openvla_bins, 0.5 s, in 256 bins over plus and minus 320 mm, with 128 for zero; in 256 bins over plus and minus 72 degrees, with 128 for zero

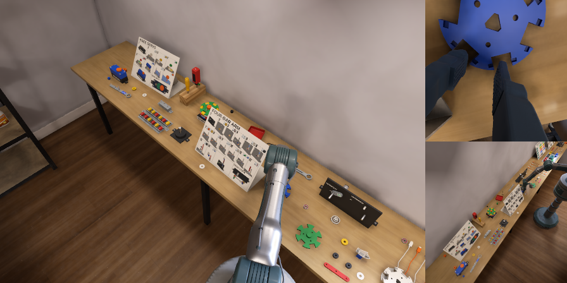R 316 276 1580, 4 70 71, 27 68 -68, 40. Base. Camera 2235, -1 -64 -77

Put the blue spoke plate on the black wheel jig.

128 130 131 128 128 128 114 128 128 128
